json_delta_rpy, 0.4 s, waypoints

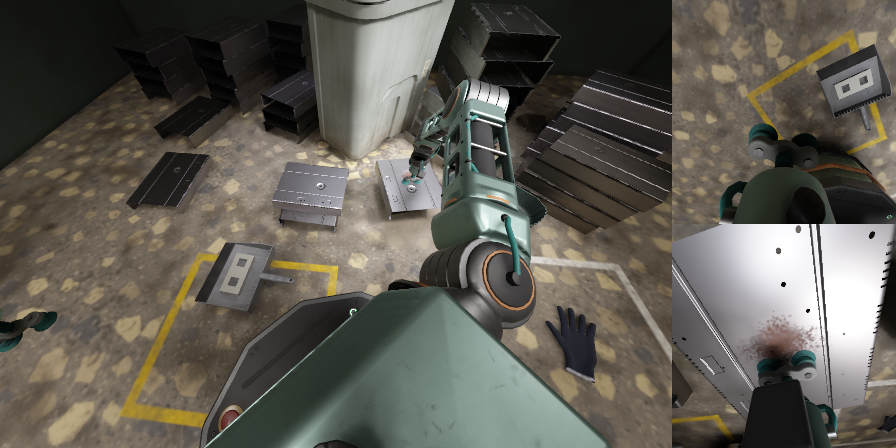R 426 -713 127, 0 -1 -100, -56 -83 1, 0. L 481 320 396, 0 0 -100, 0 -100 0, 40. Camera 105 -45 812, 43 -35 -83, -63 -78 0

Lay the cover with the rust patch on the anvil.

{"right": {"position": {"x": -0.1, "y": -0.1, "z": -22.9}, "rotation": {"roll": 0.8, "pitch": -0.6, "yaw": 0.0}}, "left": {"position": {"x": -0.2, "y": 0.2, "z": -0.1}}}
